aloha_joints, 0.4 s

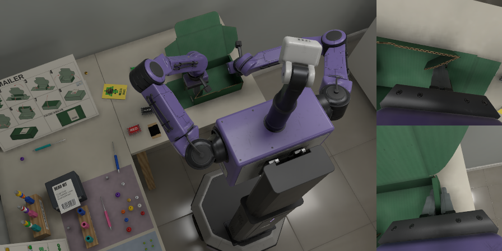R joints 78 41 76 115 -119 -83 -67, 511 -105 831, 55 1 -83, 1 -100 0, 13. L joints 117 18 40 105 -48 -57 78, 440 95 843, -8 0 -100, 1 100 0, 0. Torso joints 747. Base. Camera -304 433 2321, 37 -15 -91, -37 -93 0
[2.042, 0.308, 0.704, 1.828, -0.835, -1.000, 1.363, 0.00, 1.362, 0.708, 1.319, 2.002, -2.083, -1.443, -1.177, 0.14, 0.747, 0.000, 0.000, 0.000]

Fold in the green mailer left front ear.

[2.045, 0.278, 0.725, 1.860, -0.837, -0.996, 1.420, 0.00, 1.353, 0.711, 1.311, 2.007, -2.128, -1.438, -1.161, 0.04, 0.746, 0.000, 0.000, 0.000]
